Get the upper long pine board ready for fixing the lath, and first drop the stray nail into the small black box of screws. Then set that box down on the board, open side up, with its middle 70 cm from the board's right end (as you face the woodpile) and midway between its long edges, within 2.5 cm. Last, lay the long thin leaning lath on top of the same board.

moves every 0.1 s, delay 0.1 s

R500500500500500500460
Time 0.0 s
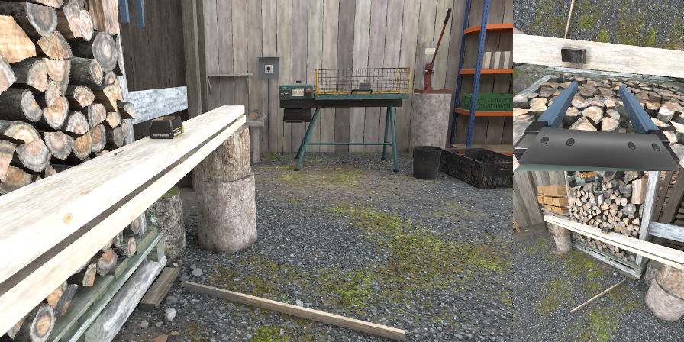C515 R422472497500600500488500401080e485414456

R500500498500502500460
R499500495500506500460
R499499492500510500466
R499499490500514500500
R498499488500517500500
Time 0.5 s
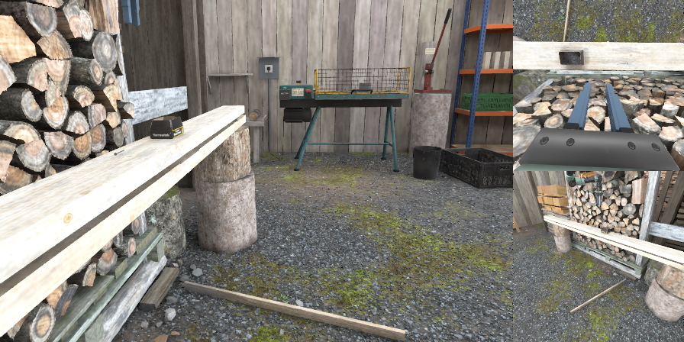C515 R422471495500600500477500403022e486413455

R497498486500518500500
R497498486500518500500
R498499486500518500500
R498499486500518500500
R498498486500518500500
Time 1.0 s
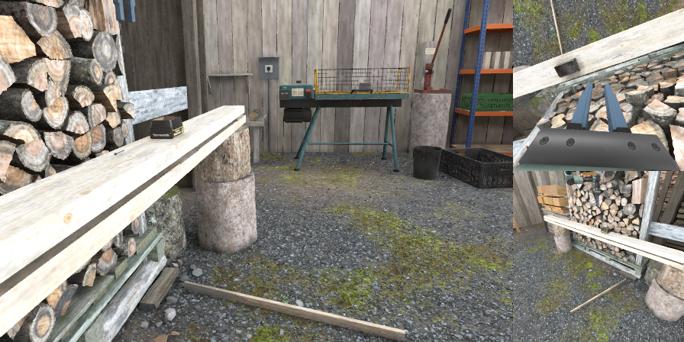C515 R421471487500600500443500418022e486409449

R498498486500518500500e500490490
R498499487500519500500e500489490
R498499487500519500500
R498499486500518500500
R498499486500518500500
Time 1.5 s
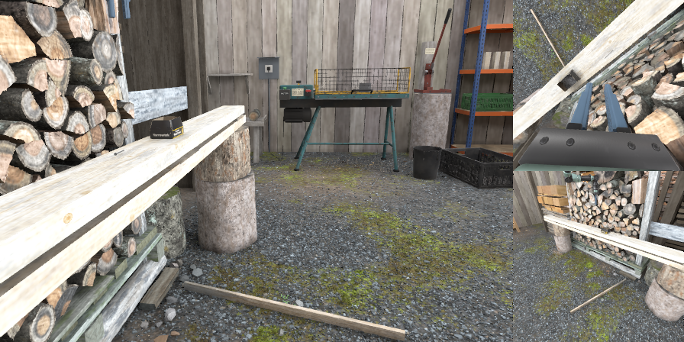C515 R419470479500600500418500443022e487404445

R497498486500518500500
R497498486500518500500
R498499486500519500500
R498499486500519500500
R498498486500518500500
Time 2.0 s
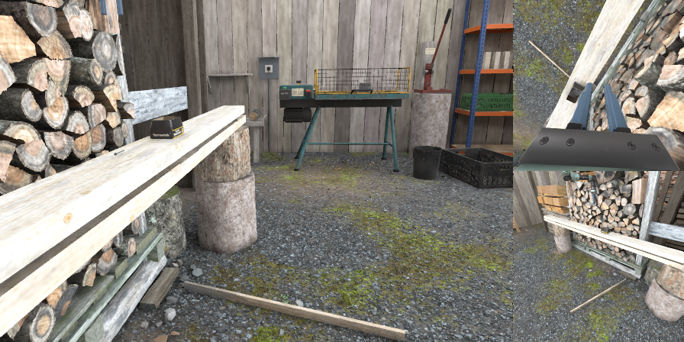C515 R418469471500600500403500475022e487400441

R498498487500517500500
R498499489500516500500
R499499491500512500500
R499499493500509500500
R499500496500505500500
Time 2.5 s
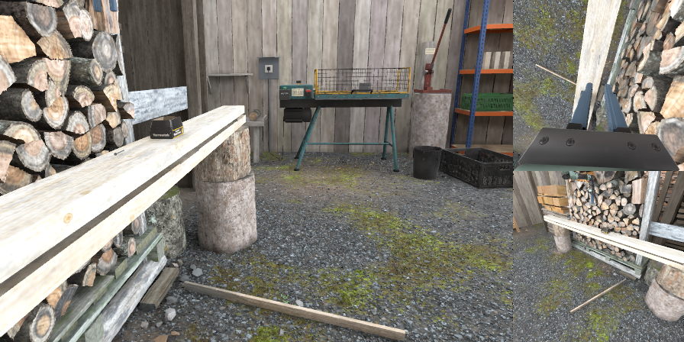C515 R417468466500600500400500500022e487398440

hold
R500500500
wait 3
R500503500
R500507500e500504498
R500512500e499510498
R500516500e500516499
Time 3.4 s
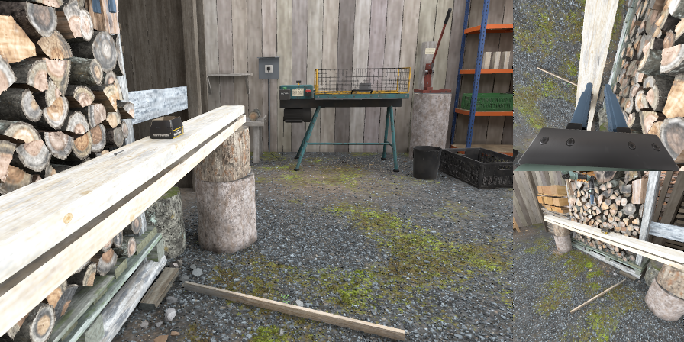C515 R417470465500600500400500502022e487398439

R500520500e500519500
R500524500e500522501
R500526500e500523501
R500524500e501523501
R500520500e501521500
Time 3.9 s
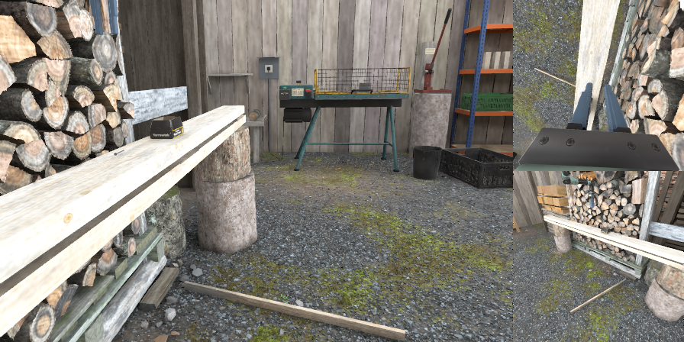C515 R417483465500600500400500502022e487411440

R500519500e500519499
R500522500e500521500
R500521500e501521500
R500520500e501520500
R500519500e500519500
